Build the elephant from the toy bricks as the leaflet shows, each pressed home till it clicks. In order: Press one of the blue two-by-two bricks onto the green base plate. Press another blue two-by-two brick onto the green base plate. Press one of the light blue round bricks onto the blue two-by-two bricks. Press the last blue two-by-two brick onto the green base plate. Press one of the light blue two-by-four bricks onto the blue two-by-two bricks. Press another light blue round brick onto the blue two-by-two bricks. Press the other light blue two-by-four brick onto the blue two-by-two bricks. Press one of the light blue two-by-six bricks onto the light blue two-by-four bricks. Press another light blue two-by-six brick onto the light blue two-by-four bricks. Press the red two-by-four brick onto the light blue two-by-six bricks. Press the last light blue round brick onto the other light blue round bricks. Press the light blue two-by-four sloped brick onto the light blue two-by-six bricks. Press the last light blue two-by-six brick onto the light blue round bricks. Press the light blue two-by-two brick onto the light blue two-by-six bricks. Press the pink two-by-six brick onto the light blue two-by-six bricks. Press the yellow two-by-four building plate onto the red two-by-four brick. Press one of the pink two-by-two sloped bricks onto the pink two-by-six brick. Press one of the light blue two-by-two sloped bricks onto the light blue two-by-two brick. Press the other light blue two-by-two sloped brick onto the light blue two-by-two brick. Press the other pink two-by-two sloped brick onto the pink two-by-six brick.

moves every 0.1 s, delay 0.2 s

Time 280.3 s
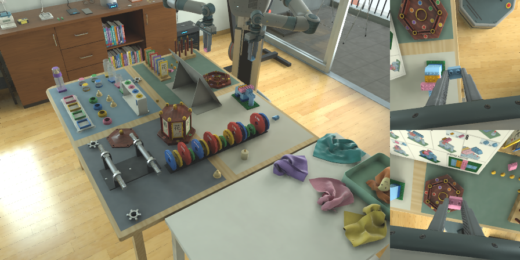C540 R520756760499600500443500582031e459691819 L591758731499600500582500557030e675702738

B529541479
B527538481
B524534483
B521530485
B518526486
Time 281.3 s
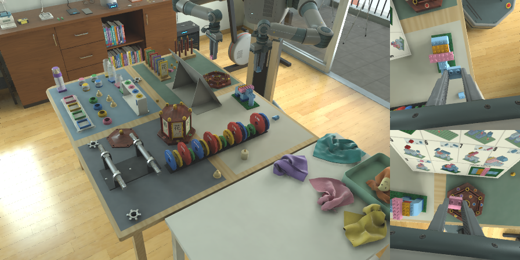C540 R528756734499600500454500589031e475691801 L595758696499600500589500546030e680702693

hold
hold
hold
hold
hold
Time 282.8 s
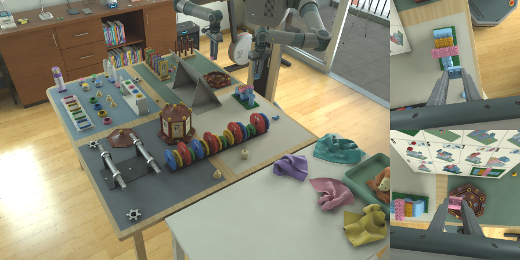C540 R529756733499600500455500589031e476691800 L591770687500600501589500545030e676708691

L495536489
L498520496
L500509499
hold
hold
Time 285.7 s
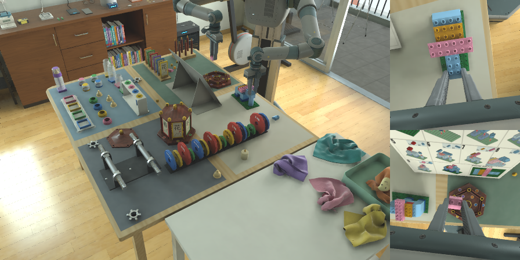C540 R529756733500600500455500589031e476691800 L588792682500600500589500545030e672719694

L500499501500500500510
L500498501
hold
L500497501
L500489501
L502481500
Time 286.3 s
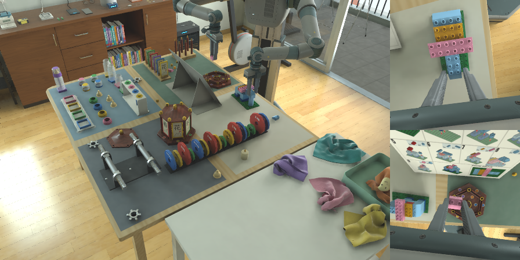C540 R529756733500600500455500589031e476691800 L588792682500600500589500545040e672719694

L512473490500499500500
L524474478500498500500
L538487463500496500500e528488497
L548505453500495500507e533495500
L555521446500494500500e533501502
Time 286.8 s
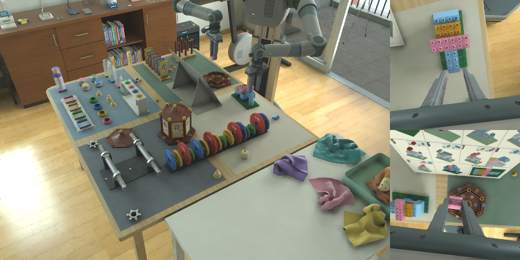C540 R529756733500600500455500589031e476691800 L591785680500600500589500546040e675715693

L556531445500494500500e529506504
L554536447500494500500e525509506
L549537452499494500500
L538532463
L526525476499497500500
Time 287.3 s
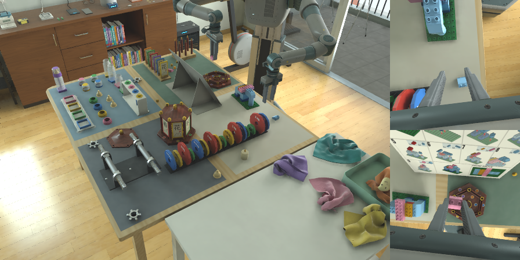C540 R529756733499600500455500589031e476691800 L611792659500600501585499553047e688715694

L514514488
hold
hold
hold
hold
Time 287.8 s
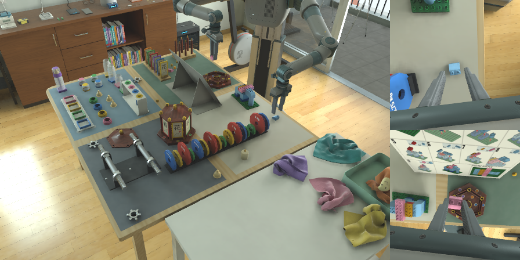C540 R529756733499600500455500589031e476691800 L622802648500600500583500556047e692718695

L500499501
hold
L499499501
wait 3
L500512501500501500500
L499524501500502500500
L500531502
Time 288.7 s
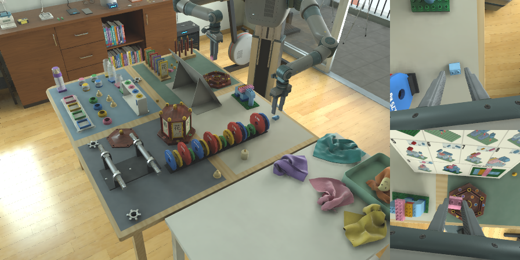C540 R529756733499600500455500589031e476691800 L622802648500600500583500556047e692718695

L500527501
hold
L500507501499500500460
L500501501499501500460
L500499501499501500467
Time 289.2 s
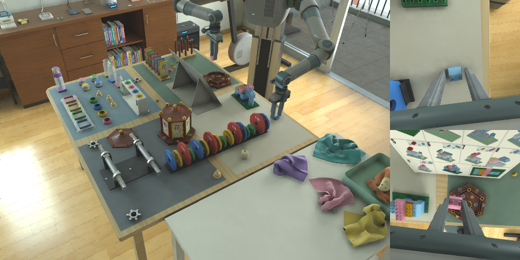C540 R529756733499600500455500589031e476691800 L621812648500600501584500555047e689723696

hold
hold
hold
L501496501
L501489501
L502479500
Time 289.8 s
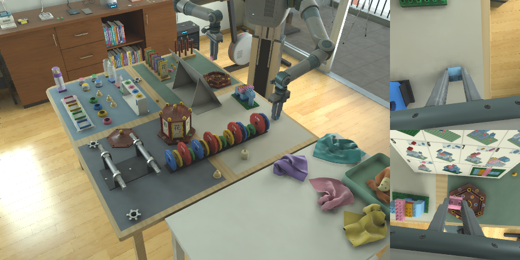C540 R529756733499600500455500589031e476691800 L621812648500600500584500554030e689724697

L509463495e508480494
L517449489
L528442481
L533444478
L531456480
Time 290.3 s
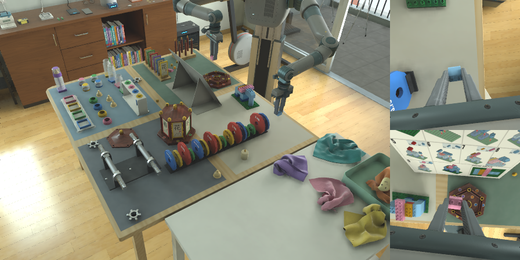C540 R529756733500600500455500589031e476691800 L625800646500600499584501554030e693718695

L524469485
L514482492
hold
hold
hold
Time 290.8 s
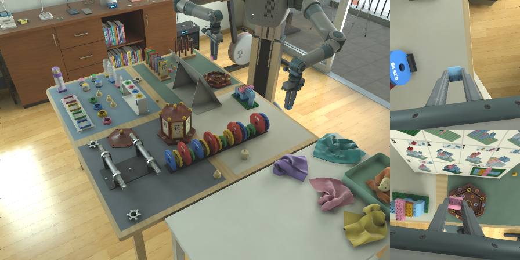C540 R529756733499600500455500589031e476691800 L635786639500600500584500554030e700710694

L500499501
hold
R504499499
R511499495
R526501487
R543504478
R558510469
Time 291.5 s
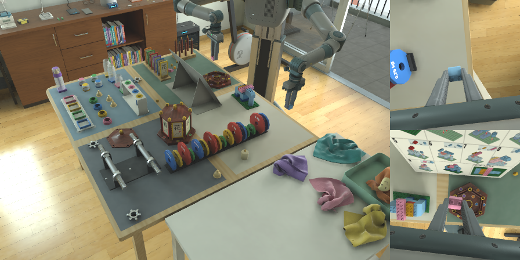C540 R531756732500600500455500589031e477691799 L635786639500600500584500554030e700709694

R567515464
R571520462
R571524462
R571528463
R569532464
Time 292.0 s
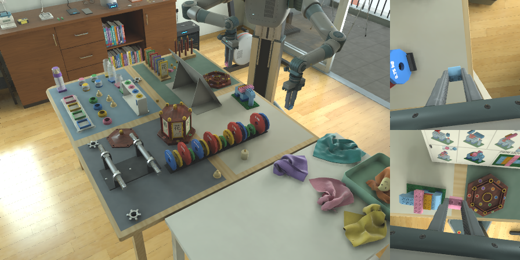C540 R555762718499600501455499589031e491694779 L635786638500600500584500554030e700710694

R566535466e562521460
R561539469499500499500e559522467
R548537475
R531532484
R515522492
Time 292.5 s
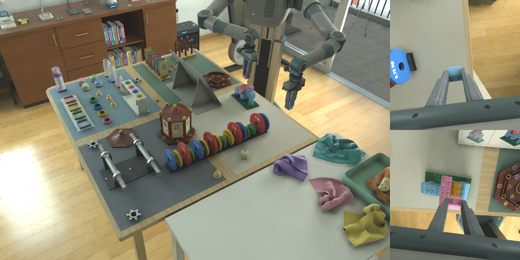C540 R582776704499600501455499589031e516702761 L635786638500600500584500554030e700709694

R505512497
R501505500
hold
hold
hold
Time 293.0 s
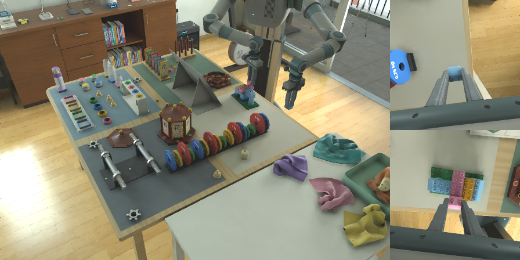C540 R588783700500600500455500589031e525707757 L635786639500600500584500554030e700710694

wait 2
R499498502
R498498503
hold
R499499502
hold
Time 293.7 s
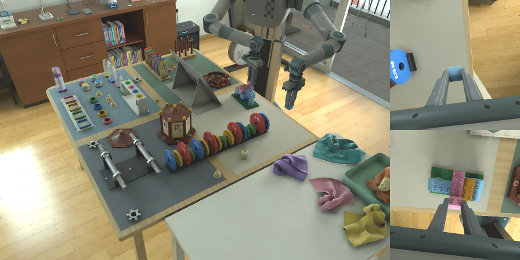C540 R588783700500600500455500589031e525707757 L635786638500600500584500554030e700710694

hold
R501502501
R501505500
R501507500
R500507500
R500505501
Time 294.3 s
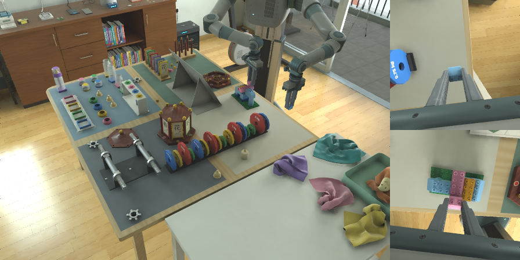C540 R588784700500600500455500589031e525708757 L635786638500600500584500554030e700710694

R500504501
hold
hold
hold
R500500501500500500510 L495495505500508500500
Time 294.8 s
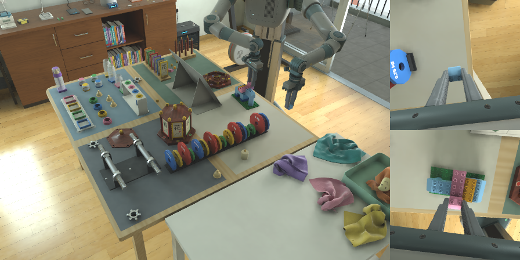C540 R588786700500600500455500589031e526709757 L635786639500600500584500554030e700710694

R500499501 L490491510500517500500
L483487518500530500500e494493497
R499496502 L478485524500540500500e492491496
R499488502 L474484527500546500500
R496480504 L473485529501549500500
R485473511499499500500 L472486528501550500500
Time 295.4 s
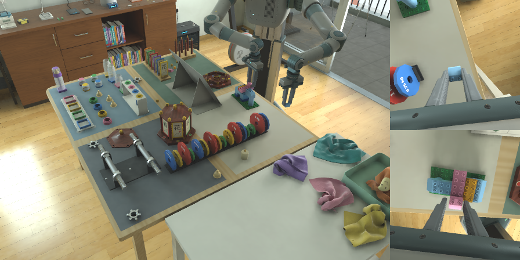C540 R588786700500600500455500589041e526709757 L631783643500600499596500529030e700708694

R470472522499497500500 L473488528500550500500
R452479535500494500500 L472488529500550500500
R438488545500492500507 L472489529500550500500e485494496
R430496551501491500500 L472490529500550500500
R427501552501491500500 L473491528500550500500
